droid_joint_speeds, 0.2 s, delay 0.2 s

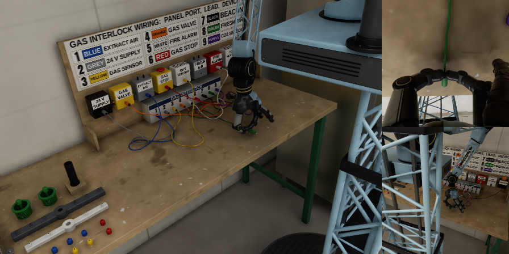R joints 30 77 19 123 57 -28 17, 434 -78 21, -8 -6 -99, -8 -99 7, 0, tips 0 -14 158, 30 111 167, 0 9 160, -30 111 167. Torso joints 831. Base. Camera -261 834 757, 65 -55 -53, -69 -72 -9

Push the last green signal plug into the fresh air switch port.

[0.01, -0.06, 0.02, 0.05, 0.04, 0.00, -0.03, 1.00, 0.000, 0.000, 0.000, 0.000, 0.000, 0.000, 0.000, 0.000, 0.000, 0.000, 0.000, 0.000, 0.001, 0.000, 0.000, 0.00]
